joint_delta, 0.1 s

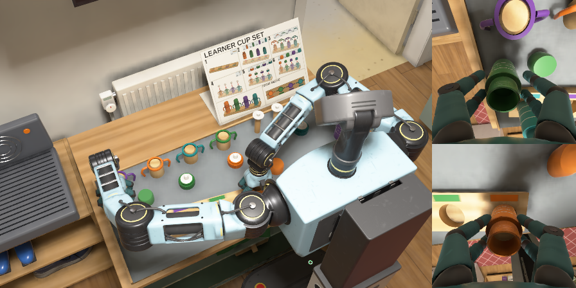R joints 92 -3 -108 106 -94 72 29, 277 89 95, 1 0 -100, -16 -99 0, 39, tips 19 -27 130, 19 28 131, -19 27 131, -19 -28 131. L joints 96 74 -116 79 -84 71 -97, 460 508 91, 0 0 -100, -17 -99 0, 60, tips 19 38 131, 19 -38 131, -19 -38 131, -19 38 131. Torso joints 623. Base. Camera -360 518 1403, 54 -24 -81, -45 -89 -3

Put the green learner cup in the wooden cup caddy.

R499501498501497498501487t500501500i500501500m500501500r500501500 L500500500500500501500477t500488500i500512500m500512500r500488500 B500500500
